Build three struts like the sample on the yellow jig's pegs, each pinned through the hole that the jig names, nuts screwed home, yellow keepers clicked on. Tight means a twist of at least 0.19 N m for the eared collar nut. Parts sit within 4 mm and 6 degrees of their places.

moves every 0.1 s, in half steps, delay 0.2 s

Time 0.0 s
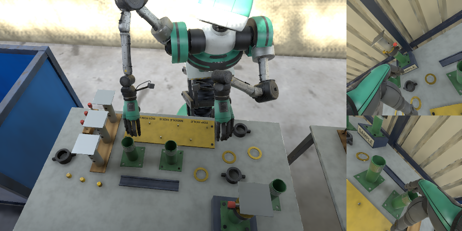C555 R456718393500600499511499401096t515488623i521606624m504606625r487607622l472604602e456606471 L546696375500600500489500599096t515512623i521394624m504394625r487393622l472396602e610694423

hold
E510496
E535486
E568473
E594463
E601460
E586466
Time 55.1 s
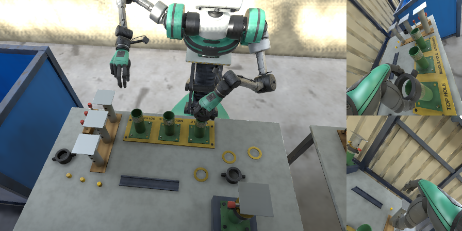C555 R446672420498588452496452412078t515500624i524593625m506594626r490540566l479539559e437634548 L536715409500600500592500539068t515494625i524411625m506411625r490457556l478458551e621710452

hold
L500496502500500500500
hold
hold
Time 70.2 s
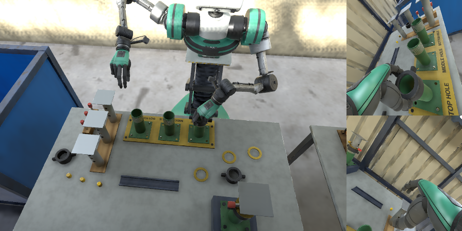C555 R446672420498588452496452412078t515500624i524593625m506594626r490540566l479539559e437634548 L536727407501600500593499536064t512490625i521409626m505414624r490459557l478459551e625711453

L495496511502542500500
hold
L496498513t500465493
hold
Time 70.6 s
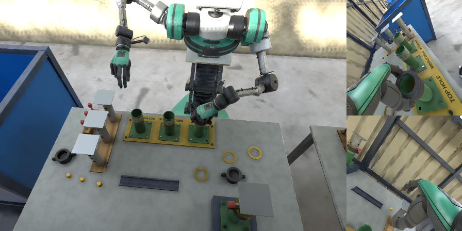C555 R446672420498588452496452412078t515500624i524593625m506594626r490540566l479539559e437634548 L536727407500600500600500504064t516491625i521409626m504416624r490457556l478458551e623709451

Lt498465493m502509499
Lt499482499i501511501m501505500
Lt501500500i500501500m500501500
Lt501501500i500499500m500499500
Lt501501500i500498500m501498500
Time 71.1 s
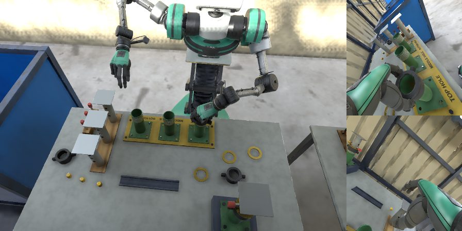C555 R446672420498588452496452412078t515500624i524593625m506594626r490540566l479539559e437634548 L536727407500600500600500504065t515492625i521409626m503415625r490457556l478458551e623709451

Lt502500500i500497500m501498500
Lt502500500i500497500
L500498502500502500500t501508500i501492500m501490500r500501504l500501503
Lt501514499m503485500
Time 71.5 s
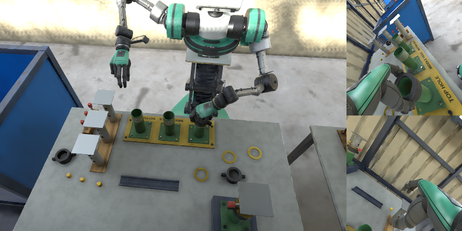C555 R446672420498588452496452412078t515500624i524593625m506594626r490540566l479539559e437634548 L535727408500600500600500502072t514496625i521406626m503411625r490457556l478458551e623709451

Li502494500m503485500r500502507l501502506
Lt500505499m502495500
Li501501500r500500504l500500503
Lm500503500r500500502l500500502
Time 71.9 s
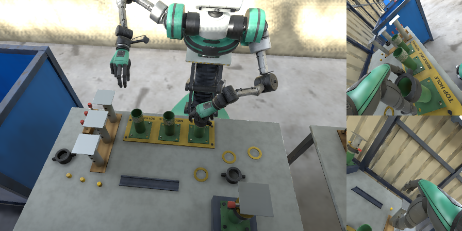C555 R446672420498588452496452412078t515500624i524593625m506594626r490540566l479539559e437634548 L535726408500600500600500501096t515509624i523398625m506396625r490459561l478460555e623709451

Lr500500502l500500502
Li501495498l501501502
Li501494498r500500502
L500498500i501493497r500501501
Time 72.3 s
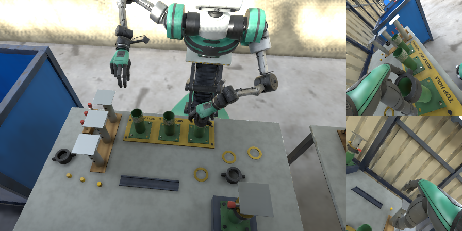C555 R446672420498588452496452412078t515500624i524593625m506594626r490540566l479539559e437634548 L535727408500600500600500501093t515508624i523402627m506398625r490459565l479461559e623709451

L501484496500498500500i500496498
L503466490500496500500t500501500m500499500
L511444476500486500500
L518434459500476500500i500497499
L533442437498468500500
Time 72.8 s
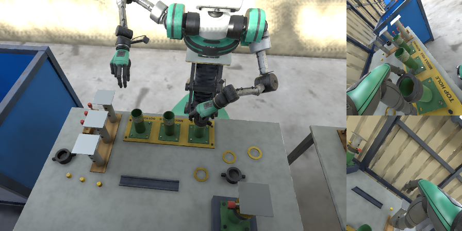C555 R446672420498588452496452412078t515500624i524593625m506594626r490540566l479539559e437634548 L536722407500600500600500503094t515509624i523401626m506398625r490460566l479461559e622706449

L545462421500464500500
L556488411500462502500
L558510409500462500500
L560528411498462500500
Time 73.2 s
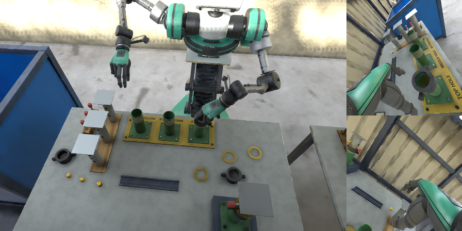C555 R446672420498588452496452412078t515500624i524593625m506594626r490540566l479539559e437634548 L543712393500600500597500526095t515509624i523401626m506398625r490460566l479461559e624701446

L557540415498462500500
L555554419498462500500
L553560422500462500500
L552566426500462500500
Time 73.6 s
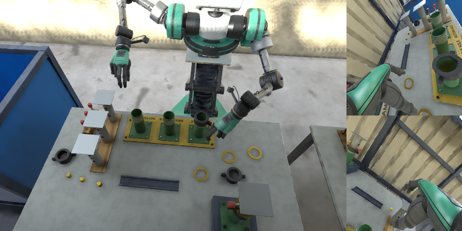C555 R446672420498588452496452412078t515500624i524593625m506594626r490540566l479539559e437634548 L554718376499600500586500550095t515509624i523401626m506398625r490460566l479461559e626701446

L549570430498462498500
L547576433498462498500
L544580437498462498500
L540582442498462500500
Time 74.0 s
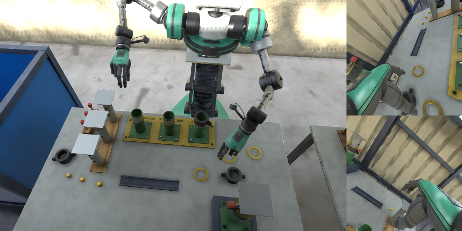C555 R446672420498588452496452412078t515500624i524593625m506594626r490540566l479539559e437634548 L565732361500600500570500571095t515509624i523401626m506398625r490460566l479461559e625702446

L537578448498466498500
L527562462498474498500
L517540475498482498500
L505520489498490500500
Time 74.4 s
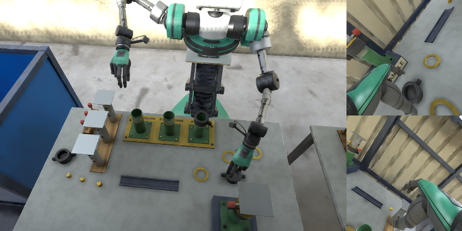C555 R446672420498588452496452412078t515500624i524593625m506594626r490540566l479539559e437634548 L573747349500600501551499586095t515509624i523401626m506398625r490460566l479461559e620702446

L501508496
hold
hold
hold
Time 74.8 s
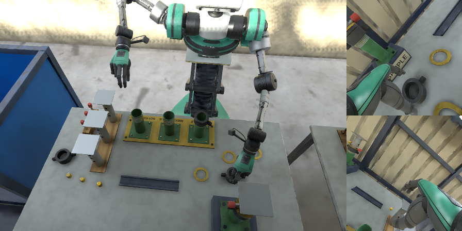C555 R446672420498588452496452412078t515500624i524593625m506594626r490540566l479539559e437634548 L574751347500600500545500589095t515509624i523401626m506398625r490460566l479461559e618702446

hold
L500512500500498500500
L500526500
L500540500
L500546498
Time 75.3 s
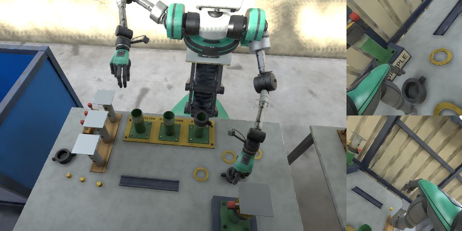C555 R446672420498588452496452412078t515500624i524593625m506594626r490540566l479539559e437634548 L574754347500600500544500590095t515509624i523401626m506398625r490460566l479461559e618703446

L500544500
L500534500
L500518500
L500506500
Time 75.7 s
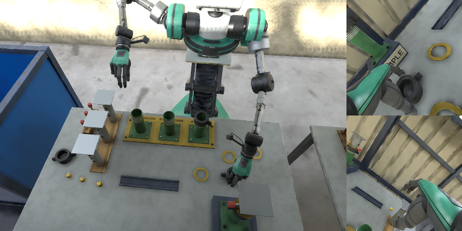C555 R446672420498588452496452412078t515500624i524593625m506594626r490540566l479539559e437634548 L574762347500600500544500590095t515509624i523401626m506398625r490460566l479461559e615704446

hold
Lt500497500m500503500
Lt500495500i500499499m500506500
Lt500495500
Lt500495500m500506500
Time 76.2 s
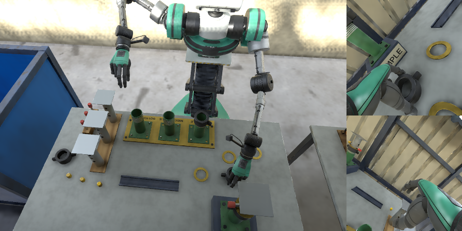C555 R446672420498588452496452412078t515500624i524593625m506594626r490540566l479539559e437634548 L574763347500600500544500590090t515506624i523402627m506400625r490460566l479461559e615704446

Lt500495500i501493498m500505500
Lt500495500m500505500
Lt500495500m500505500
Lt500495500m500505500
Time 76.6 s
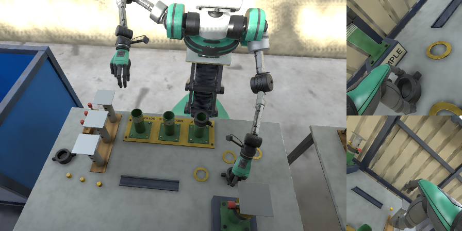C555 R446672420498588452496452412078t515500624i524593625m506594626r490540566l479539559e437634548 L574763347500600500544500590081t515500624i524400626m506407625r490460566l479461559e615704446

Lt500495500m500505500
Lt500499500m500501500
Lt500485500i499506501m500507499r500500499l500500499
Lt501469497i499514503m500514498r500500497l500500497
Lt502457493i499519503m500520497l501500497
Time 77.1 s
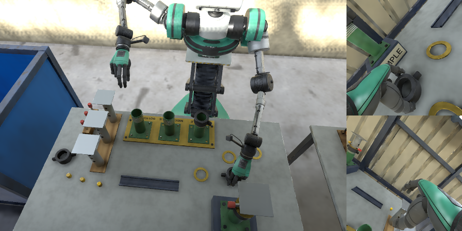C555 R446672420498588452496452412078t515500624i524593625m506594626r490540566l479539559e437634548 L574763347500600500544500590077t516496624i524399626m506410625r490460566l479461559e615704446

Lm500521497r500500497
Lt502457491m500522496r500500497l501499497
Lm500521496
Lr500500497
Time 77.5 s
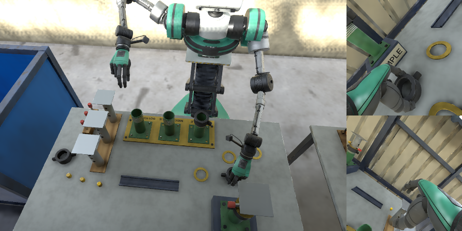C555 R446672420498588452496452412078t515500624i524593625m506594626r490540566l479539559e437634548 L574763346500600500544500590071t516495625i524407628m506412625r490460562l479461556e614704446

Lr500499497l500500498
L500490500
L500474502
L491448507r500499498l500499498
L475422520
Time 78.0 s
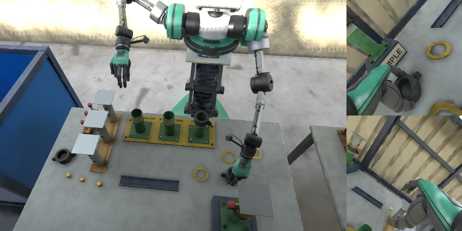C555 R446672420498588452496452412078t515500624i524593625m506594626r490540566l479539559e437634548 L574763347500600501544499590071t515495625i524407628m506412625r490459558l479460553e615704446

L454406535500504500500e527498502
L442406547500508500500t503457491r500499499l500499499e520496501
L433412554500510500500e510498501
L429420557500510500500e500498500
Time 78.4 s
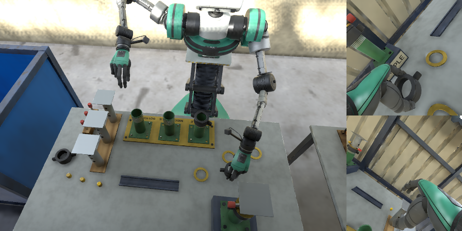C555 R446672420498588452496452412078t515500624i524593625m506594626r490540566l479539559e437634548 L568749351500600500546500589071t515495625i524407628m506412625r490459557l478459551e620704447

L426426561502512500500
L422430562502512502500
L418432564502512502500
L418436564500512500500
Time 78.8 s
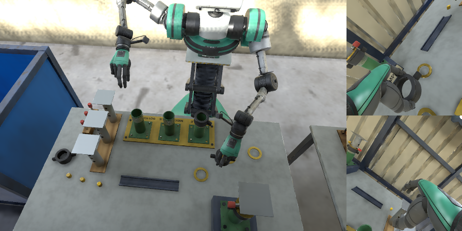C555 R446672420498588452496452412078t515500624i524593625m506594626r490540566l479539559e437634548 L554734363501600500552500585071t515495625i524407628m506412625r490458556l478459551e619704447

L417442567500512500500
L415448569500512500500
L413452571502512500500
L415456571502514500500
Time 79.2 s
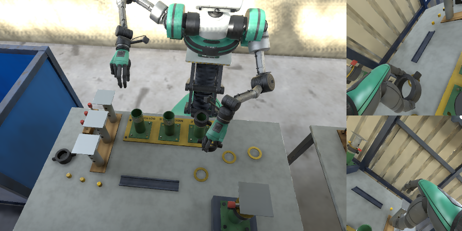C555 R446672420498588452496452412078t515500624i524593625m506594626r490540566l479539559e437634548 L538723376500600500559500581071t515495625i524407628m506412625r490458556l478459551e613704446

L413462571500514500500
L413468571500514500500
L411474571500514500500
L412480573500514502500
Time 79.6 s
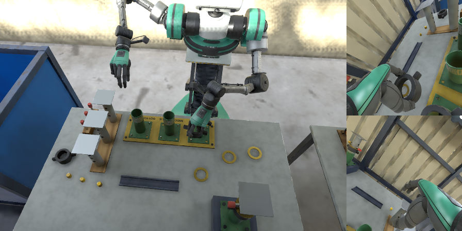C555 R446672420498588452496452412078t515500624i524593625m506594626r490540566l479539559e437634548 L521715390501600500566499575071t516495625i524407628m506412625r490458556l478459551e603702445

L412490573500516502500e446492504
L413498571500516500500e455482498
L426504559500514500500t503457491i498511501r499499499e469472492
L446506544500510502500e484470490
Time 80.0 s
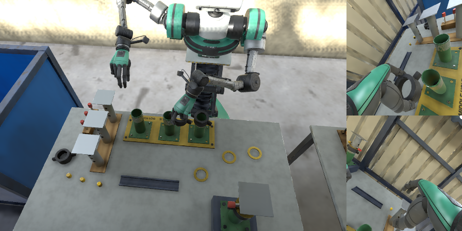C555 R446672420498588452496452412078t515500624i524593625m506594626r490540566l479539559e437634548 L503713405500600500573499568071t516495625i524407628m506412625r490458556l478459551e592700445

L469506527502506502500e497476490
Le503482490
L498498502
hold
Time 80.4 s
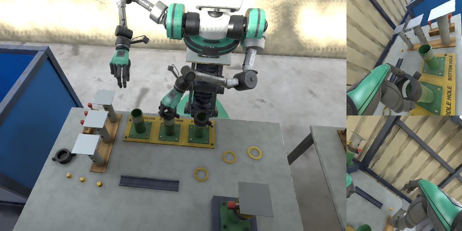C555 R446672420498588452496452412078t515500624i524593625m506594626r490540566l479539559e437634548 L493715413500600501578499563071t516495625i523407628m506412625r490457556l478458551e590695443

hold
hold
hold
hold
L502494502
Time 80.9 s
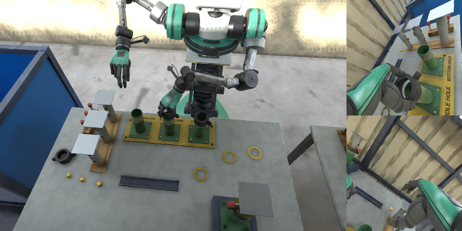C555 R446672420498588452496452412078t515500624i524593625m506594626r490540566l479539559e437634548 L493715413500600501578499563071t516495625i523407628m506412625r490457556l478458551e591695443

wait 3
L502504502498500498500
L502512500497500496500
L502518500497500496500
L500518500
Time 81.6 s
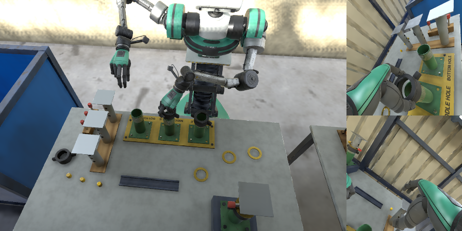C555 R446672420498588452496452412078t515500624i524593625m506594626r490540566l479539559e437634548 L493717413501600500578499563071t516495625i523407628m506412625r490457556l478458551e591696443

L500520502498500498500
L500518502
hold
hold
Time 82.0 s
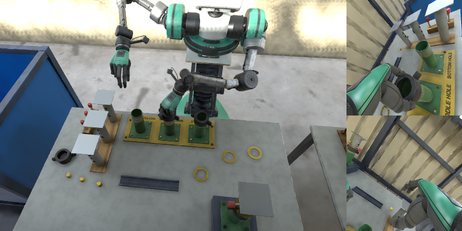C555 R446672420498588452496452412078t515500624i524593625m506594626r490540566l479539559e437634548 L493721413503600499578498563071t516495625i523407628m506412625r490457556l478458551e591697444

L502496502
hold
Lt501457491i498510501m500520497
L500496502502520500500
L500496502502554500500
L502498502502580500500
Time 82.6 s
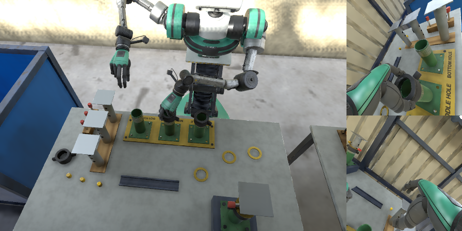C555 R446672420498588452496452412078t515500624i524593625m506594626r490540566l479539559e437634548 L493722413503600499580498560071t516495625i523407628m506412625r490457556l478458551e591697444

L502498500502590500500
L500498500504592499500e484468490
L500498502504592499500e473444484
L500500502502574500500t500477498i500505501m501511499e473442484
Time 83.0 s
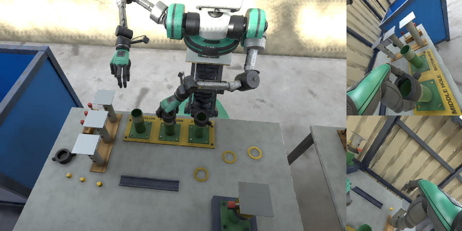C555 R446672420498588452496452412078t515500624i524593625m506594626r490540566l479539559e437634548 L493722413503600499600498505071t516495625i523407628m506412625r490457556l478458551e591694442

L500500500502540500500t501500500i500499500m500500501
Lt500501500m500499500
Lt500501500i500498500m500498500
Lt499501500i500499500m500498500
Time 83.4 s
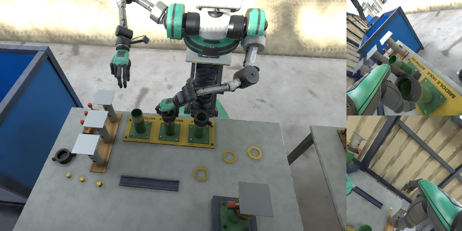C555 R446672420498588452496452412078t515500624i524593625m506594626r490540566l479539559e437634548 L493722413501600499596498472074t516497624i523406628m506411626r490457556l478458551e588687441

Lt500501500m500497500
Lt499509499i500494498m500491499r500501504l500501503
Lt500515498i500492498m500486500r500501503
Li501491498m500487500r500502507l501502506
Lt500507499i501494498r500501504l501501503
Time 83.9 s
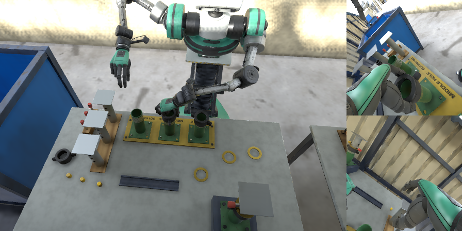C555 R446672420498588452496452412078t515500624i524593625m506594626r490540566l479539559e437634548 L493722413502600499596498472084t515503624i523403627m506405625r490458557l478459552e588687441

hold
Li500497499r500500502l500500502
Lm501499500l500500503
Lr500500502l500500502
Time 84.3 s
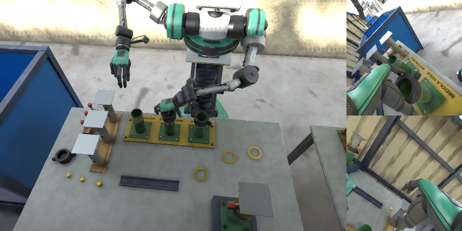C555 R446672420498588452496452412078t515500624i524593625m506594626r490540566l479539559e437634548 L493722413502600499596498472096t515513623i524399626m506394626r490459562l478460556e588687441

Lt500499500r500500502l501500502
hold
L500498500r500500502
hold
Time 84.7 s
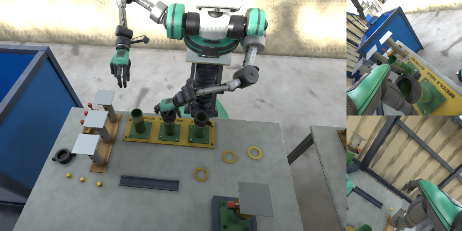C555 R446672420498588452496452412078t515500624i524593625m506594626r490540566l479539559e437634548 L493722413502600499596498472096t515512623i524395625m507394626r490459565l479461559e588687441

hold
hold
L497498490504500516500e516500496
L491496479508500529500e524508497
L485496468512498539500e514518502
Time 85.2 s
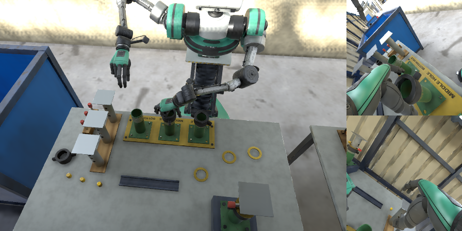C555 R446672420498588452496452412078t515500624i524593625m506594626r490540566l479539559e437634548 L493722413502600500596498472096t515512623i524395624m507394626r490459566l479461559e589687440

L475496465512498539500e495516507
L458496462506494525500e469488507
L443498466501488510500e444460506
L430500480500486502500e435452509
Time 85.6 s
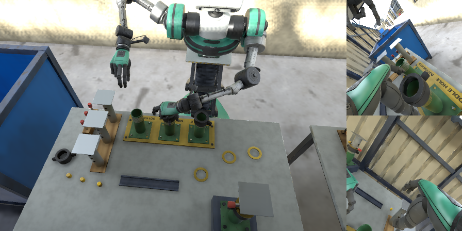C555 R446672420498588452496452412078t515500624i524593625m506594626r490540566l479539559e437634548 L488721407477597507593524474096t515512623i524395624m507393626r490459566l479461559e588688441

L428500494500484500500e436456515
L433500514498484500500t498498501e455470512
L441496529498484500500e481482507
L456500545498484500500e507496495
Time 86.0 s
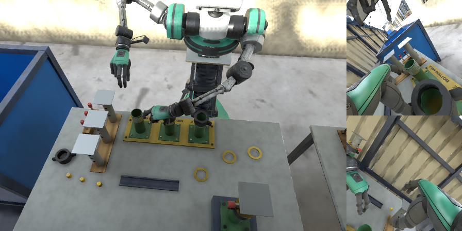C555 R446672420498588452496452412078t515500624i524593625m506594626r490540566l479539559e437634548 L475721403475597506595526484096t516514622i524395624m507393626r490459566l479461559e575679444

L469500555498484500500t500497501
L490500560498484500500t501497501
L507500564500484502500
L528500557500484502500
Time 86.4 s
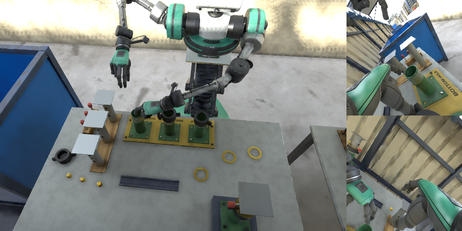C555 R446672420498588452496452412078t515500624i524593625m506594626r490540566l479539559e437634548 L466721412475597501597525494096t513512623i524395624m507393626r490459566l479461559e579678441

L543500548502484502500t503500500
L559500532502486500500t503501500e574468477
L567500519502486500500t503502499
L570500496502484500500t502503499
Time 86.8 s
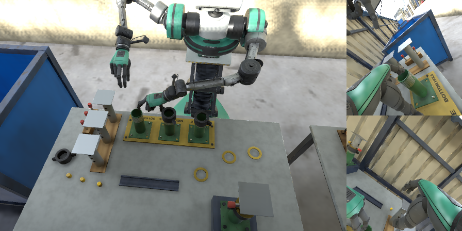C555 R446672420498588452496452412078t515500624i524593625m506594626r490540566l479539559e437634548 L473722423474596498596526505096t514509624i524395624m507393626r490459566l479461559e593674436

L568502478502484500500t500504499
L560502457502484498500
L551500444500486498500t499504498
L533500433500486498500e520494499
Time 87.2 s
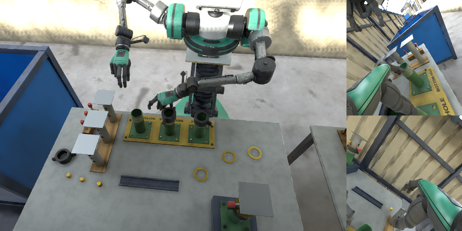C555 R446672420498588452496452412078t515500624i524593625m506594626r490540566l479539559e437634548 L486722421474596496595527515096t517511623i524395624m507393626r490459566l479461559e607671434

L516502427500486500500t498502499e500494500
L495502426500484500500t497501499
L480500428500484500500t497498500
L461500439500484500500
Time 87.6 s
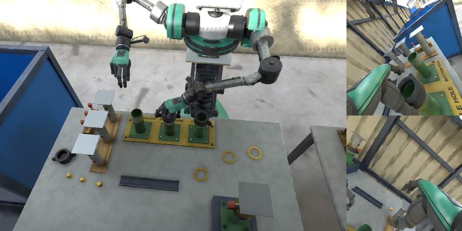C555 R446672420498588452496452412078t515500624i524593625m506594626r490540566l479539559e437633548 L492722407475597494593526525096t517514622i524395624m507393626r490459566l479461559e608671434

L448500451500484500500t497496501
L439500470498486500500t498495502
L436500487498486500500t498494502
L434500507498484500500t499495501
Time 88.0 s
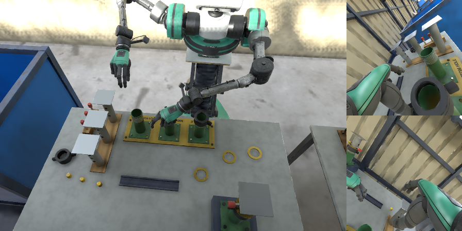C555 R446672420498588452496452412078t515500624i524593625m506594626r490540566l479539559e437633548 L484723395476597492590525535096t515513622i524395624m507393626r490459566l479461559e595672436

L439500523498484500500e444508516
L451500541498484500500t501499500e464520513
L465502553500484500500t502499501e481522511
L484498561498484500500t503499501
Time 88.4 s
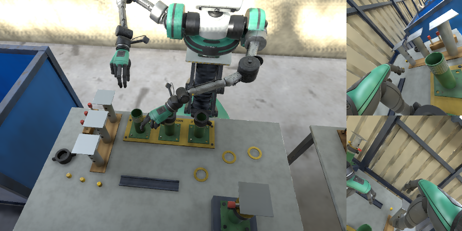C555 R446672420498588452496452412078t515500624i524593625m506594626r490540566l479539559e437634548 L472723397477597489586525544096t513508623i524395624m507393626r490459566l479461559e583674439

L503500564498484500500
L525500561500484500500t503501500
L540502553500484500500t503502499
L556502540500484500500t503502499
